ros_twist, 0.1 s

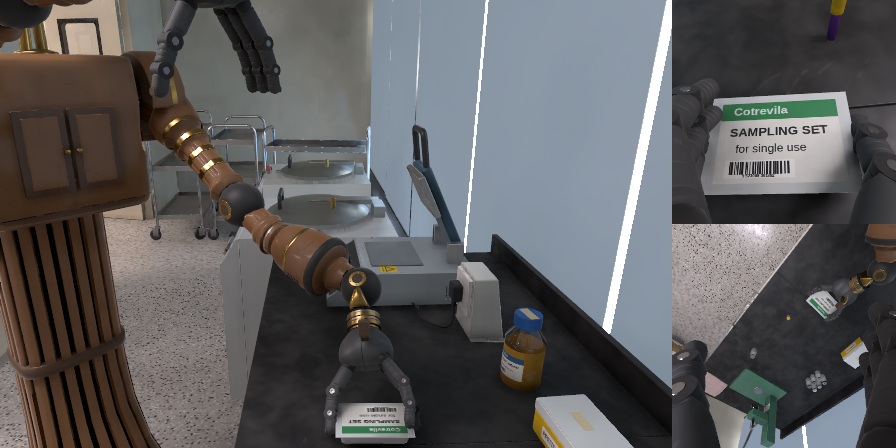R 666 5 535, 0 0 -100, 0 100 0, 126, tips 0 -75 145, 23 74 147, 0 74 147, -23 74 147. L 813 142 30, 58 -58 -57, -77 -62 -14, 105, tips 0 63 147, 23 -59 149, 0 -59 149, -23 -68 147. Camera 1186 -347 548, -64 70 -31, 74 67 0

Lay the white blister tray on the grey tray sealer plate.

right_twist: {linear: {x: 0.001, y: 0.010, z: -0.010}, angular: {x: 0.00, y: 0.03, z: 0.03}}
right_gripper: {position: 0.126}
right_thumb: {thumb_x: 0.000, thumb_y: 0.000, thumb_z: 0.000}
right_index: {index_x: 0.000, index_y: 0.000, index_z: 0.000}
right_middle: {middle_x: 0.000, middle_y: 0.000, middle_z: 0.000}
right_ring: {ring_x: 0.000, ring_y: 0.000, ring_z: 0.000}
left_twist: {linear: {x: -0.036, y: 0.053, z: 0.132}, angular: {x: 0.00, y: 0.00, z: 0.19}}
left_gripper: {position: 0.087}
left_thumb: {thumb_x: 0.000, thumb_y: 0.000, thumb_z: 0.000}
left_index: {index_x: 0.000, index_y: 0.000, index_z: 0.000}
left_middle: {middle_x: 0.000, middle_y: 0.000, middle_z: 0.000}
left_ring: {ring_x: 0.000, ring_y: 0.017, ring_z: 0.006}
